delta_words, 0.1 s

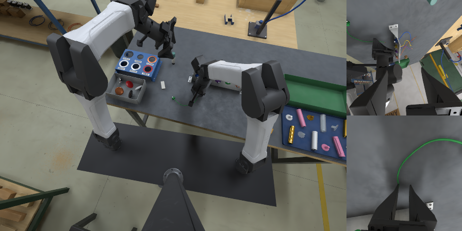R 135 666 387, 7 97 25, -84 -8 54, 23. L -4 442 499, 80 60 7, 12 -27 96, 75. Camera 680, 0 93 36, 100 0 0

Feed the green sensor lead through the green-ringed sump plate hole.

R left 1 tipaway 0 open 6 L right 0 tipaway 0
